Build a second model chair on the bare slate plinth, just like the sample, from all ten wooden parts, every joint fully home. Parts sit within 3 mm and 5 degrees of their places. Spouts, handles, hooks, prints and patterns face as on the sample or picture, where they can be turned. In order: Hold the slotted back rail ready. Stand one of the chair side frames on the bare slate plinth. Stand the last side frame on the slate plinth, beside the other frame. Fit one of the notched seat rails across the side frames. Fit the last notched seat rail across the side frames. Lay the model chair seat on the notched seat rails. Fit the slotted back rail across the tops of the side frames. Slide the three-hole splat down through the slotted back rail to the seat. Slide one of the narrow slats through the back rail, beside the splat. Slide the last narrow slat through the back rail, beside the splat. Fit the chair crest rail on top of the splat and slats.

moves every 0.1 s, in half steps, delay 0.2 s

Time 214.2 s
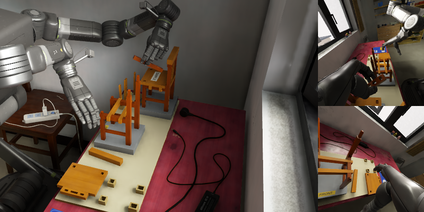C534 R443665477502600498563497422096t515477616i521620613m504623613r487626609l470621588e413593425 L491643539457589485488511599013t514474625i524447624m505447624r490458557l480465560e452642599

R491498438500526500500
R494500434500528500500
R498498433500528500500
R500500434500526500500
R500502438500526500500
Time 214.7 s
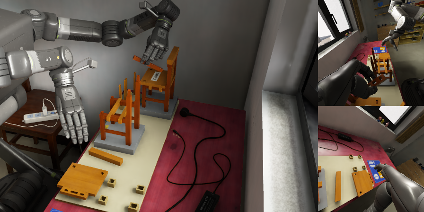C534 R441665460501600498541498409096t515469611i521624612m504625613r487626609l470621588e405590416 L491643539457589485488511599013t514474625i524447624m505447624r490458557l480465560e452642599

R501506445500526500500
R503512450500528500500
R507522457500528500500
R508530465500526500500e505516496
R512536473499526498500
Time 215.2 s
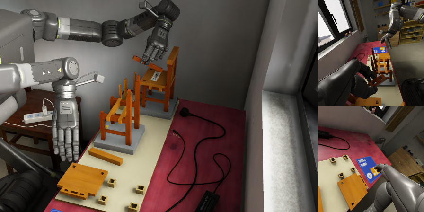C534 R442668444500600499516499401096t515468611i521624612m504625613r487626609l470621588e398594407 L491643539457589485488511599013t514474625i524447624m505447624r490458557l480465560e452642599

R513542481499526498500
R516550486500526500500
R516556492502526499500
R517560494502526499500
R517558494499526498500
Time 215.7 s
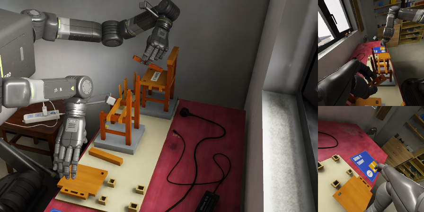C534 R446680438500600499492499400096t515468611i521624612m504625613r487626609l470621588e402601408 L491643539457589485488511599013t514474625i524447624m505447624r490458557l480465560e452642599

R512556497499518498500e525534517
R506552499500510500500e517538508
R502532499500506500500
hold
hold
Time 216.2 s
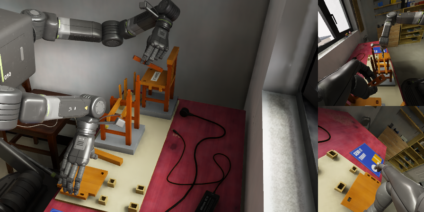C534 R449695437499600499475499403096t515468611i521624612m504625613r487626609l470621588e409612411 L491643539457589485488511599013t514474625i524447624m505447624r490458557l480465560e452642599

hold
hold
hold
R496514502502500499500
R495530503
R496536500
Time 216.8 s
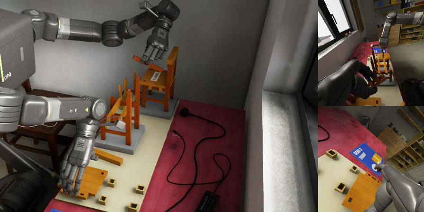C534 R449696437500600499474499403096t515468611i521624612m504625613r487626609l470621588e409613411 L491643539457589485488511599013t514474625i524447624m505447624r490458557l480465560e452642599

R498530501
R498516501501500497500
hold
hold
hold
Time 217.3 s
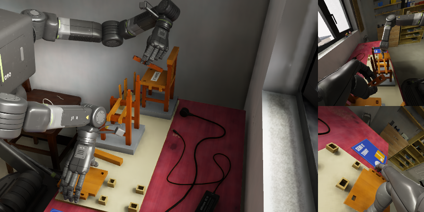C534 R449703438501600500474500403096t515468611i521624612m504625613r487626609l470621588e410618411 L491643539457589485488511599013t514474625i524447624m505447624r490458557l480465560e452642599

Rt500503502i500497502m500498502r500497502l501497503
Rt500506504i500495504m500495504r500495504l501495505
Ri500495504
Ri500495504m500495504r500496504l501496504
Rt500498499i500495504m500495504r500495504l500496504
Rt500496497i500494504m500495504r500495504l500495504
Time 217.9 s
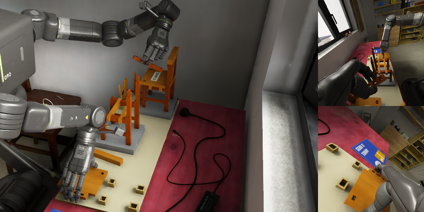C534 R449703438501600500474501403096t515473614i521620615m504621616r487621612l471617592e410618411 L491643539457589485488511599013t514474625i524447624m505447624r490458557l480465560e452642599

Ri500499501m500494504r500494504l500495504
Rm500494503r500494504l500495503
Rm500494503r500493503l500495503
Rt500499499m500494503r500493503l500495503
Ri500496502m500499500
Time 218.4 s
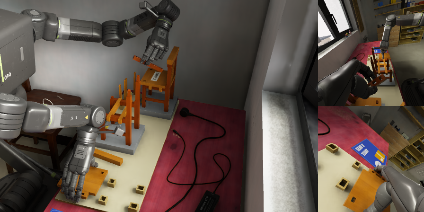C534 R449703438501600500474501403096t515470612i521616619m504613622r487614618l472610598e410618411 L491643539457589485488511599013t514474625i524447624m505447624r490458557l480465560e452642599

Rt500508505i500492504m500499500r500499500
Rt500516509i500488505m500496500r500498501
Rt500521510i500487504m500494501r500497501
Ri500487504m500492501r500494502
Rt498514505m500491501r501492502
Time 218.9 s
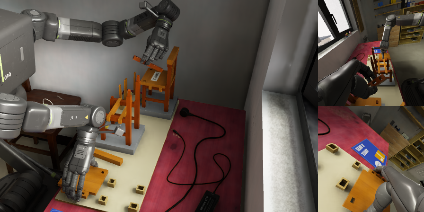C534 R449703438501600500474501403096t516471614i521612621m504610623r487610620l472605601e410618411 L491643539457589485488511599013t514474625i524447624m505447624r490458557l480465560e452642599

hold
Rm500491501
hold
Rt497513504i500487504
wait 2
Rt498509504i500491503l498496503
Rl497491505
Rl497490505
Rt498511504i500492502l497490504
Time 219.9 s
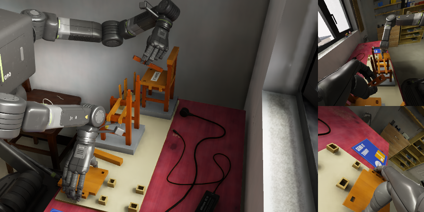C534 R449703438501600501474501403096t516475617i521612620m504610623r487610620l471604602e410618411 L491643539457589485488511599013t514474625i524447624m505447624r490458557l480465560e452642599

Rr500494502l498490504
Ri500493502l498490503
Rl498490503
Rt497510504l498490503
hold
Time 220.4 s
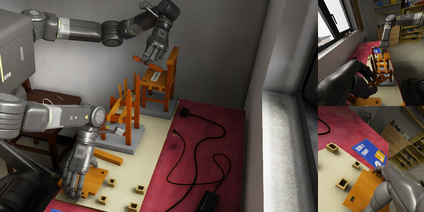C534 R449703438501600501474501403096t517474617i521611620m504610623r487609620l467595607e410617411 L491643539457589485488511599013t514474625i524447624m505447624r490458557l480465560e452642599

hold
R500488500
R500474500
R498478501l500497501
Rl500501500
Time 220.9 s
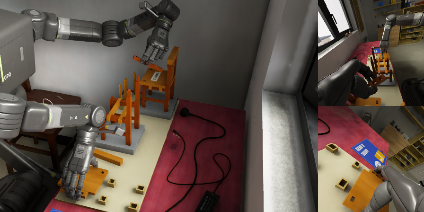C534 R449702438500600501474501403096t517474617i520611620m504610623r487609621l465590608e410617411 L491643539457589485488511599013t514474625i524447624m505447624r490458557l480465560e452642599

R497494499
Rm500491501
hold
Ri500492503
hold
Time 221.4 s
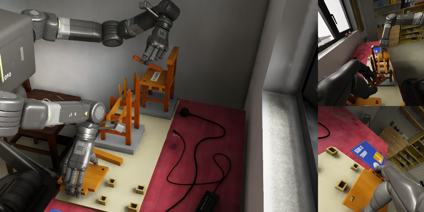C534 R449699438501600500474501403096t517474617i520611620m504610623r487609621l465589609e409616411 L491643539457589485488511599013t514474625i524447624m505447624r490458557l480465560e452642599

hold
R494456501501486502500
R488412503500472504500e476444487
R484392503500468504500e466430485
R484396503500468504500e463438486
R486392504499468503500e459442484
R486398504500468504500e458446486
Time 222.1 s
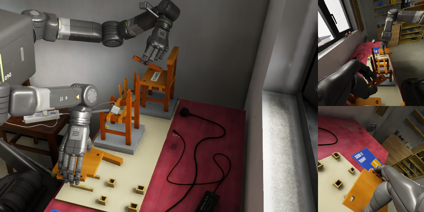C534 R447682438499600500493500400096t517474617i520611620m504610623r487609621l465589609e405606408 L491642539457589485488511599013t514474625i524447624m505447624r490458557l480465560e452642599

R488396503500470504500e455436494
R486394504500468504500e452432500
R486398504502470504500e449446495
R485398505502468504500e447446500
R487408515499468503500e454444510
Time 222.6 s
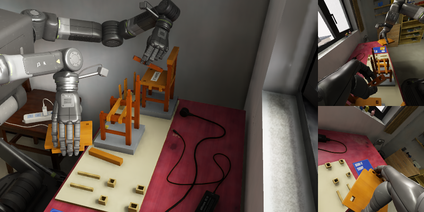C534 R444657439495600499520500402096t517474617i520611620m504610623r487609621l465589609e392589405 L491643539457589485488511599013t514474625i524447624m505447624r490458557l480465560e452642599

R491420528499468503500e470454516
R493440547500470504500
R496458563500470504500
R498476580497468503500
R500488595499468503500
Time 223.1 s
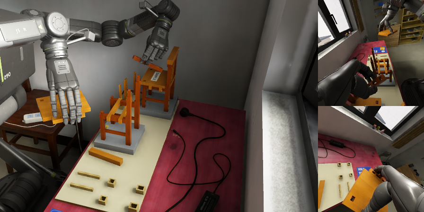C534 R441633447492600498550502413096t517474617i520612620m504610623r487609621l465589609e383577408 L490642539457589485488511599013t514474625i524447624m505447624r490458557l480465560e452642599

R504496599499468503500e542478558
R511498599499468503500e543480564
R519498597499470503500e546486565
R527498596499470503500e548494566
R537498593498468501500e548500566
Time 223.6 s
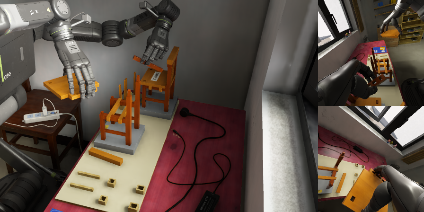C534 R443631473491599493574502432096t517474617i520611620m504610623r487609621l465589609e392571422 L491643539457589485488511599013t514474625i524447624m505447624r490458557l480465560e452642599

R543498588498468501500e546506565
R548500586499468503500e549520559
R550504578499468503500e549528554
R554518559498468501500e543532540
R556530536497470499500e533532524
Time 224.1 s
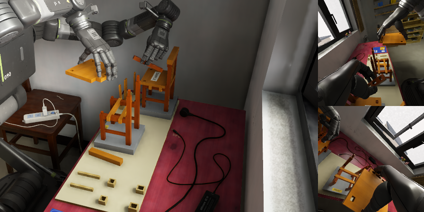C534 R455632497491599488590503457096t517474617i520612620m504610623r487609621l465589609e405571439 L491643539457589485488511599013t514474625i524447624m505447624r490458557l480465560e452642599

R552540511499476498500e528534507
R548542493500482500500e522532496
R537536485
R527528487
R513514494499500498500
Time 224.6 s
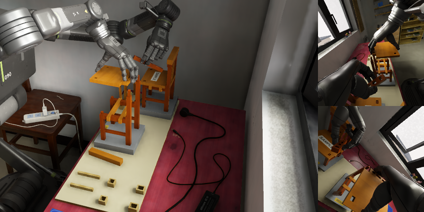C534 R469641504493598484598504478096t517474617i520612620m504610623r487609621l465589609e414580445 L491642539457589485488511599013t514474625i524447624m505447624r490458557l480465560e452642599

hold
hold
hold
hold
hold
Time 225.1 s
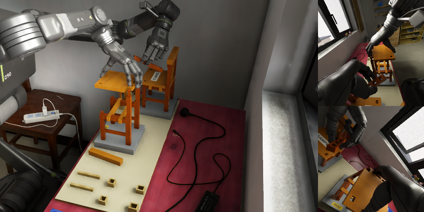C534 R472644503494598484598503479096t517474617i520612620m504610623r487609621l465589609e416583445 L491643539457589485488511599013t514474625i524447624m505447624r490458557l480465560e452642599

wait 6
R497502497
R497506497501500502500
R497506497
R497506497
R497506499
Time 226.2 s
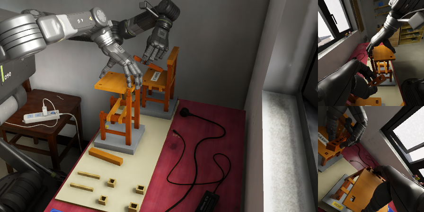C534 R472645503493598484598503479096t517474617i520612620m504610623r487609621l465589609e416583445 L491643539457589485488511599013t514474625i524447624m505447624r490458557l480465560e452642599

R499504503
R499504503502500499500
R497506499
R496508495504500498500
R496510495505500497500
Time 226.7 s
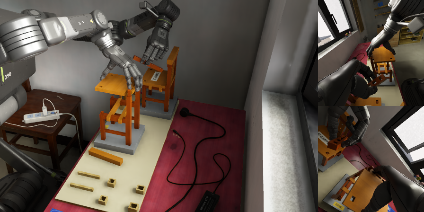C534 R472648503493599485598504479096t517474617i520612620m504610623r487609621l465589609e417584445 L491643539457589485488511599013t514474625i524447624m505447624r490458557l480465560e452642599

R496516495508500498500l500499500
R496522495509500500500t494510503l500497501
R497524495510500502500t491510503l500496501
R497522495510500502500l500495501
R496514495507500501500t493510503
